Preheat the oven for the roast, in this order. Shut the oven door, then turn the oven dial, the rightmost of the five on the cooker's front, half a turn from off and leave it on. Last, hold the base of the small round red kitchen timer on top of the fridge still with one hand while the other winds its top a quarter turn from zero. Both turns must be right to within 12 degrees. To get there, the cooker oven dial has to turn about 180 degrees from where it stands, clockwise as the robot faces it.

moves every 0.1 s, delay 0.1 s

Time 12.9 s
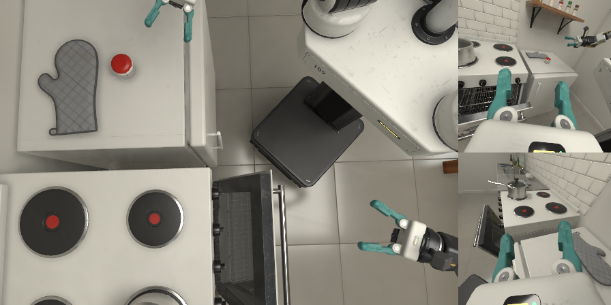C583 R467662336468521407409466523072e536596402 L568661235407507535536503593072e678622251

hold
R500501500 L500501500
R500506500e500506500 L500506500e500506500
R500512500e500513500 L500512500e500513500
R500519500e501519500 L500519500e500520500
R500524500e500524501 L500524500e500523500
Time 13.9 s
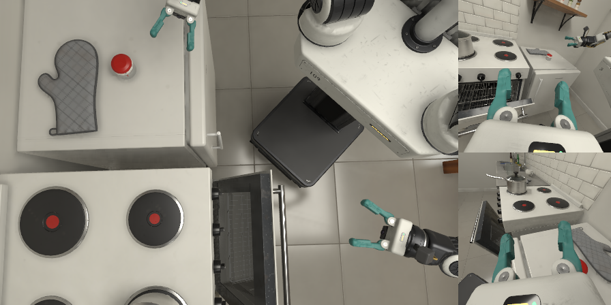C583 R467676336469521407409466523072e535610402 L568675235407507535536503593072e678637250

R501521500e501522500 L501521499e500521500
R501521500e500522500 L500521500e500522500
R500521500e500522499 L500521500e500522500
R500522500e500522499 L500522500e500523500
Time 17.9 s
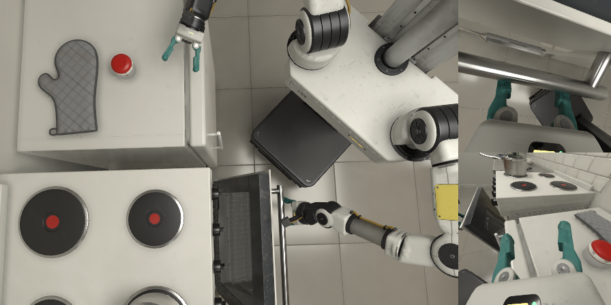C583 R467705336469521407409466523072e536639402 L543774234444583499498500600072e623673218

L461488499499500506500
R499500500 L462488499500500506500
L465489499500500506500
L467490499500500505500
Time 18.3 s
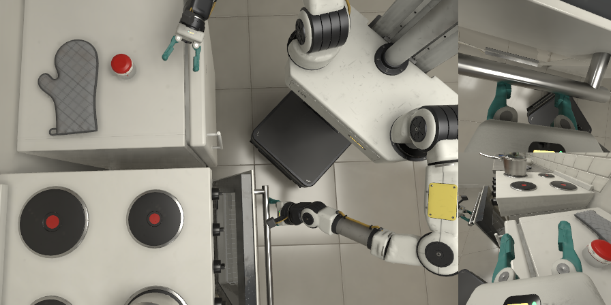C583 R467705336468521407409466523072e536639402 L528770234438578499498500600072e616675218

L470491499500500505500
L473492499500500505500
L476493500500500505500
L478494500500500504500
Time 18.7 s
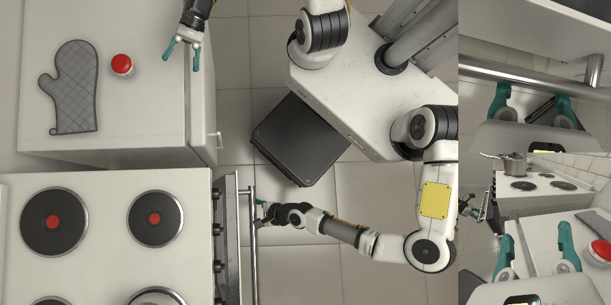C583 R467705336468521407409466523072e536639402 L517767234432574499498500600072e610678219

L479495499499500504500
L481495499499500503500
L485496500500500503500
L490497500
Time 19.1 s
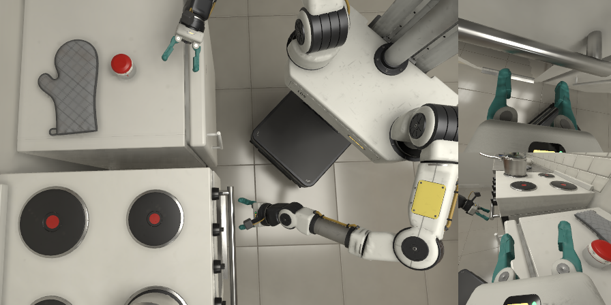C583 R467706336469521407409466523072e536639402 L508765233429571498498500600072e606680220

L496498500
hold
hold
hold
hold
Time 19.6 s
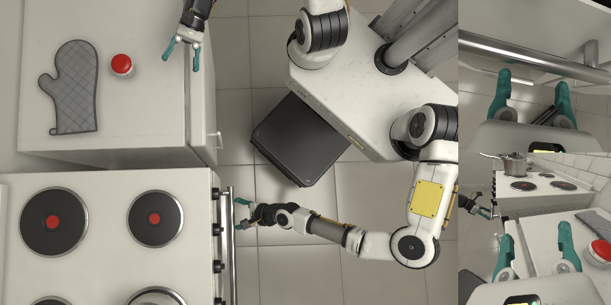C583 R467706336469521407409466523072e536639402 L506765233429570499498500600072e604681220

hold
L502499500
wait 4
Le494492501
Le490487502
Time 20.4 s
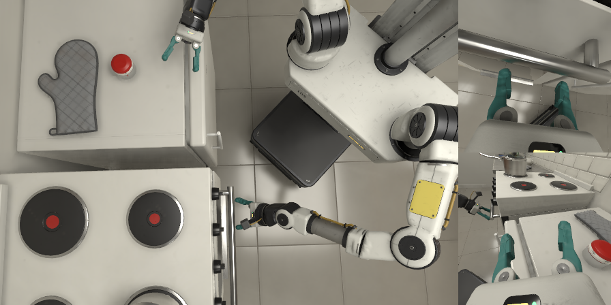C583 R467706336469521407409466523072e536639402 L506765233428570499498500600072e604681220

Le487484503
Le487486503
L503496501500500502500e496493500
L505491501500500506500e511501497
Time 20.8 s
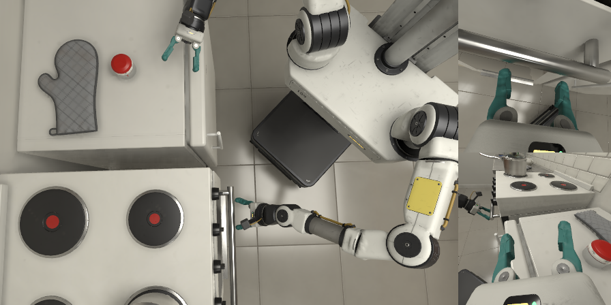C583 R467706336469521407409466523072e536639402 L506765233428570499498500600072e600676221

L508485503500500511500e529516493
L509477506499500515500e545527492
L508472509499500518500e550537496
L504470511499500520500e548539501
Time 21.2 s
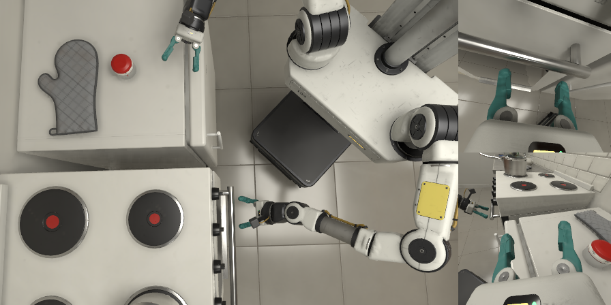C583 R467706336469521407409466523072e536639402 L509759235419559498498500600072e609680219

L500470514500500521500
L496471516500500521500
L494472517499500521500
L492472518499500521500
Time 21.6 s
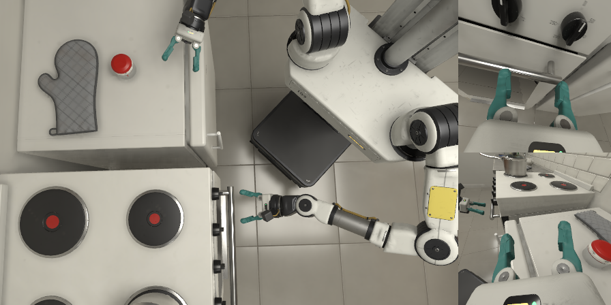C583 R467705336469521407409466523072e536639402 L509748241407536498498500600072e624695221

L490473518500500521500
L489473517500500521500
L490476514499500518500
L492481511499500514500e503538534
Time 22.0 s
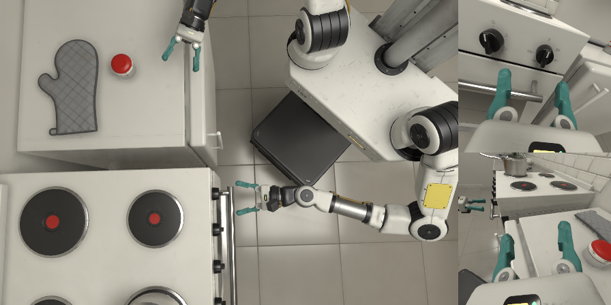C583 R467705336469521407409466523072e536639402 L504737248400508498498500600072e632719235

L495488507500500509500e500523523
L498495503500500505500e500512513
Le501505506
hold
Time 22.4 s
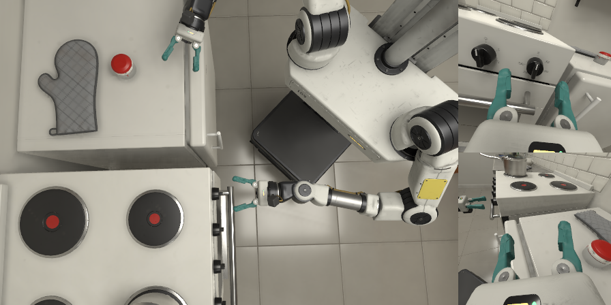C583 R467706336469521407409466523072e536639402 L503734250400500498498500600072e632725241

L501499500
hold
Le498494492
Le496487485
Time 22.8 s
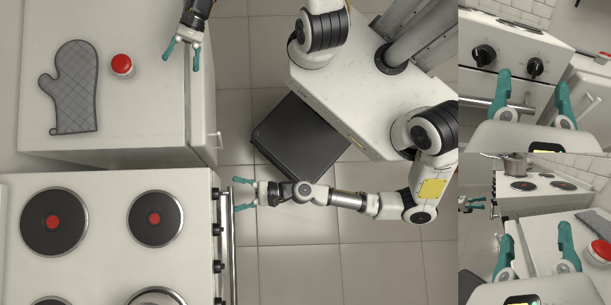C583 R467706336469521407409466523072e536639402 L503734250400500498498500600072e632725240

Le494481480
L499499500e491480481
L495500500e488486486
L489500500e484492491
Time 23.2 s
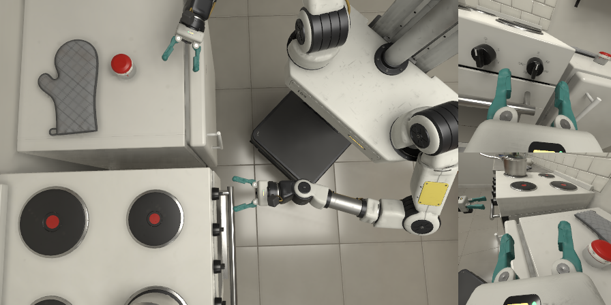C583 R467705336468521407409466523072e536639402 L502734250400500498498500600072e628718234

L482501500
L478501500
L479500500
L483499500
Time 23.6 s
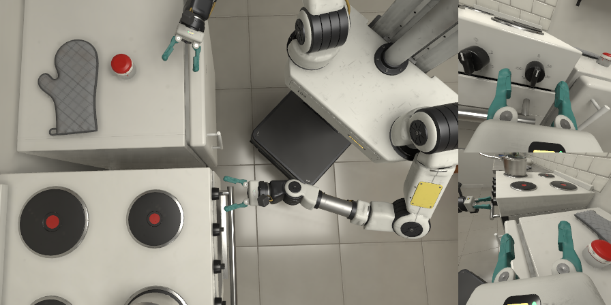C583 R467706336468521407409466523072e536639402 L495735250400500498498500600072e622718233

L488499499e486496498
L493499500e489494496
Le494496497
L500500500
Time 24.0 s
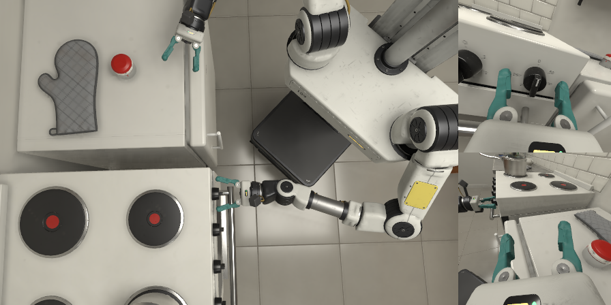C583 R467706336468521407409466523072e536639402 L490734250400500498498500600072e616717232

hold
L501499500501500500460
L501499500501500500460
L501499500500500500460
hold
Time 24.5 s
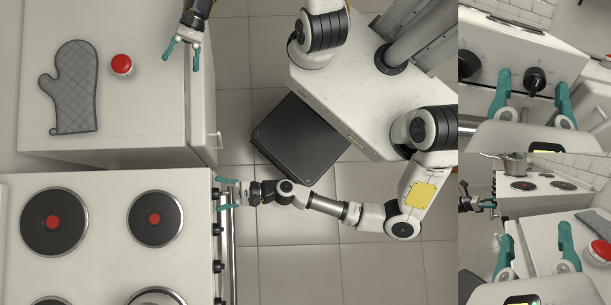C583 R467706336469521407409466523072e536639402 L490735250400500498498499600072e616717232

L501499500500500500460
L502499500500500500490
L502499500500500500490
L502499500500500500490
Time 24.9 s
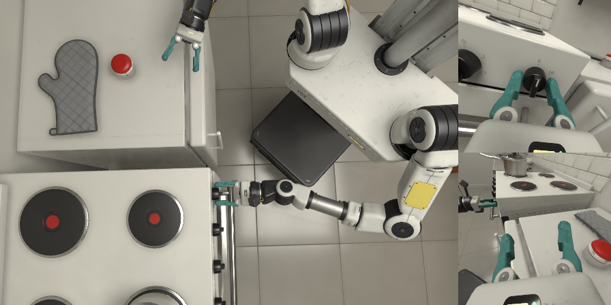C583 R467706336469521407409466523072e536639402 L490735250400500498498500600036e616717232

hold
hold
hold
hold
L502499500489500500500
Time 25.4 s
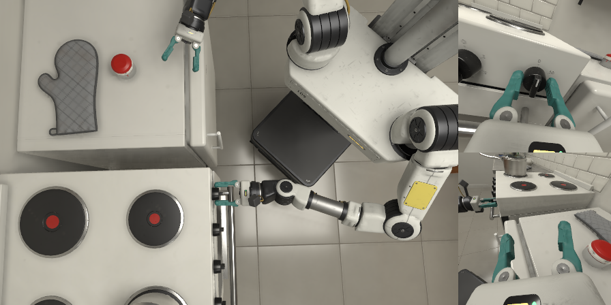C583 R467706336469521407409466523072e536639402 L490735250400500498498500600035e616716232

L502499500476500500500
L502499500462500499500
L501499500455500499500
L501499500451500498500
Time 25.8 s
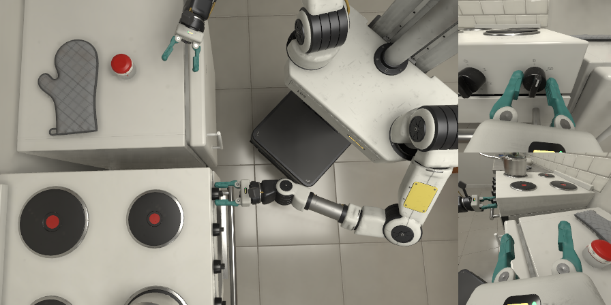C583 R467706336469521407409466523072e536639402 L490735250400500497497542591035e612709228

L501499500450500498500
L501499500449500498500
L501499500449501498500
L501499500449501498500
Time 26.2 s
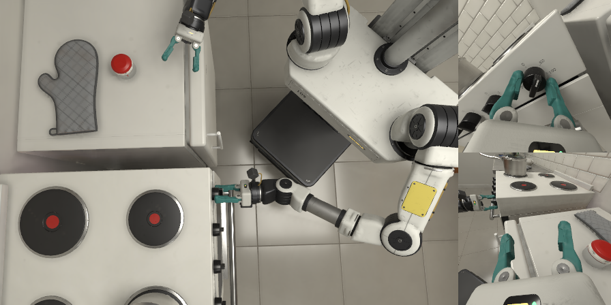C583 R467706336469521407409466523072e536639402 L490735250400499497498590544035e606699224

L501499500449501497500
L501500500449500497500
L501500500449500497500
L501500500449500497500e484478501
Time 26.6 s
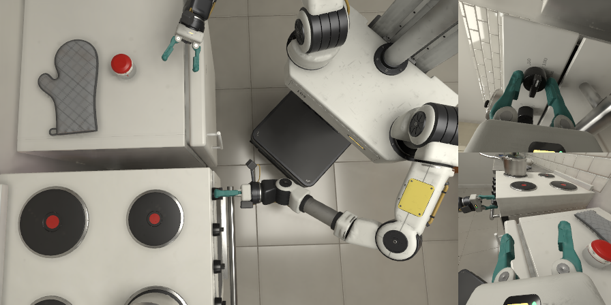C583 R467706336469521407409466523072e536639402 L490734250400499497499599485035e601691223

L501500500450500497500
L501500500450500497500
L501500500450500498500
L501500500450500498500
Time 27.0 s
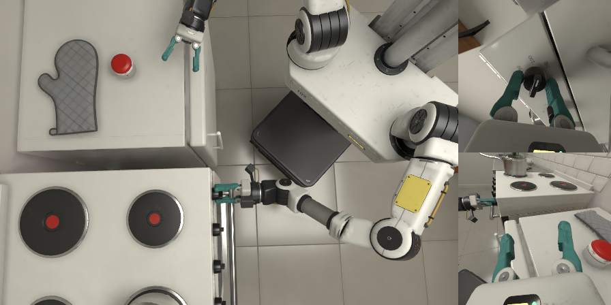C583 R467706336468521407409466523072e536639402 L490734250400499498501561421035e593681224

L501500500451500498500
L501500500457499498500
L501500500465499498500
L501500500480500499500
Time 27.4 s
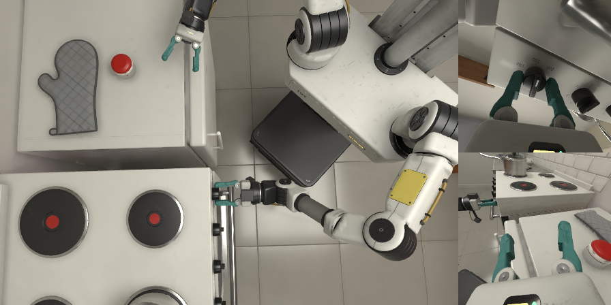C583 R467706336469521407409466523072e536639402 L490734250400500498502512401035e587675227

hold
hold
hold
L501500499501500500536
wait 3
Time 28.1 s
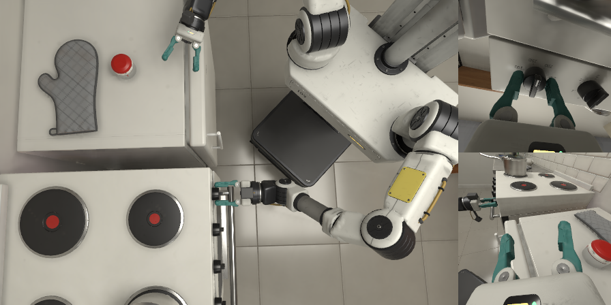C583 R467706336469521407409466523072e536639402 L490734250400500498502500400035e585673228

hold
hold
L501499501
hold
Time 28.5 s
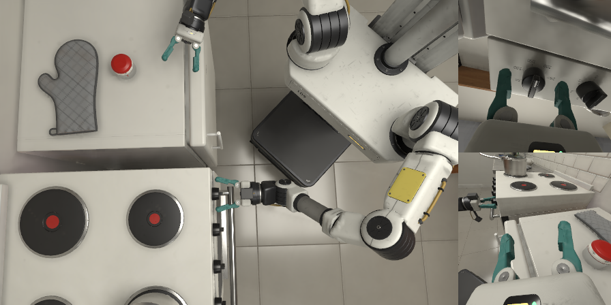C583 R467706336469521407409466523072e536639402 L490735250400500498502500400071e586673228

L504499501
L509499500
L517499500
L524500500
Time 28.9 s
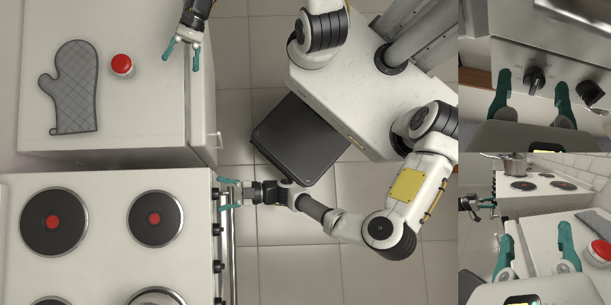C583 R467706336469521407409466523072e536639402 L493735250400500498502500400071e587673227

L528500501
L528500501
Re498498497 L522499501
Re494493492 L512499501
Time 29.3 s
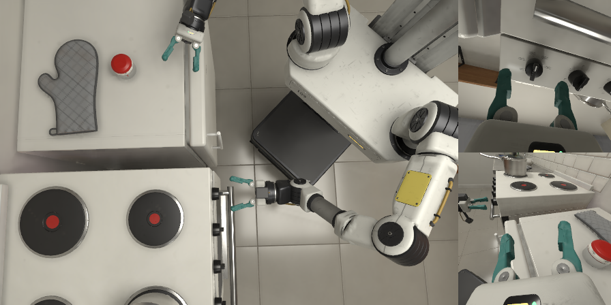C583 R467706336469521407409466523072e536639402 L502735250400500498502500400071e591671225

Re491489488
R497498501501502500500 L504499500
R490496504503504500500 L508499500
R479493509505509501500 L508499500510500500500
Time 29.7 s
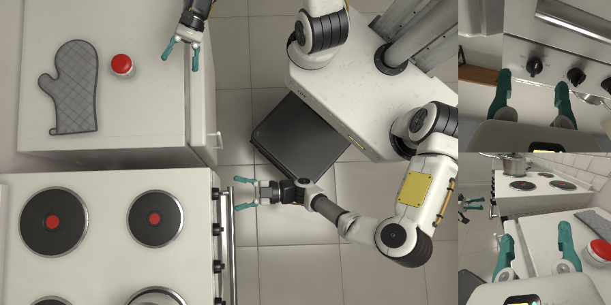C583 R466705337467521408409466524072e534636398 L504735250400500498502500400071e592671224

R470490513507513501500 L505499500523500501500e513509494
R462489516509516500500 L502500500538500501500
R460489517510518500500e496484484 L501499499548500502500
R459492519510519499500e495486485 L501499499554500502500
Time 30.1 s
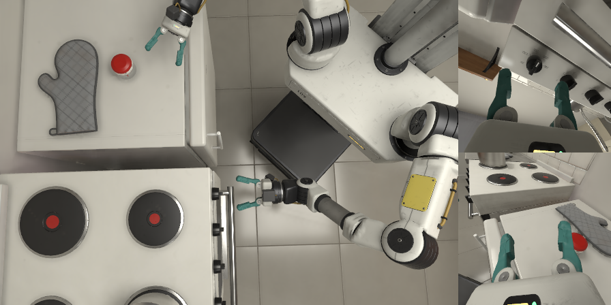C583 R453702342453530417414463535072e534633396 L505735250400500498502535406071e597673222

R461495521509520498500 L501499499556500502500
R463498523508520496500 L502500500556500502500
R466499524508520495500 L502499501556500502500
R467501524507520495500 L502499500556500502500
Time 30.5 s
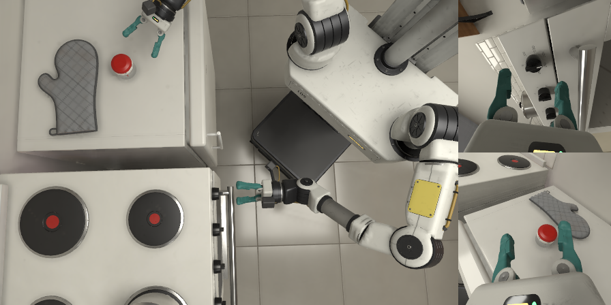C583 R437701351434542438425461553072e531629390 L505735250400500497501593463071e606682220

R469501524506520495500 L501499500556501502500
R471502525505521494500 L501499500556501502500e522523501
R474502525505521493500 L501499500555500502500
R476503524504521493500 L502499500556500502500
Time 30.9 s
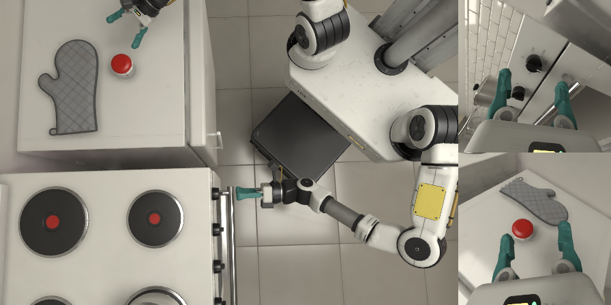C583 R426702359425550457436462567072e528629388 L505735250400500498500596528071e612689220

R479503523503520493500 L502499500555500502500
R481504523503520493500e490508502 L502499500549500502500
R483503522502520492500e491511504 L502499500540500501500
R486504520501520491500e489510502 L502498505525501500500
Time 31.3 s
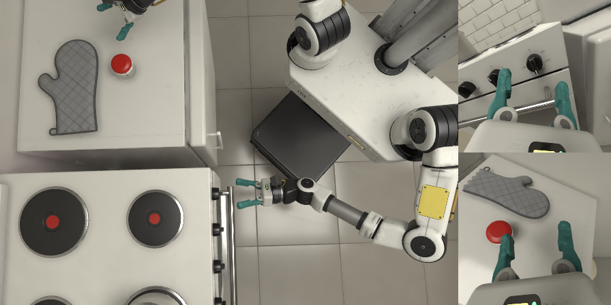C583 R417705367422559479452465580072e524631387 L505735250400500497498555583071e620698222

R487504518501520491500e487506496 L502498513513503499500
R489504515500519491500e485505492 L501497525507506498500
R491505512499519490500 L500496534506509496500
R494506509498519490500 L499494539508511494500
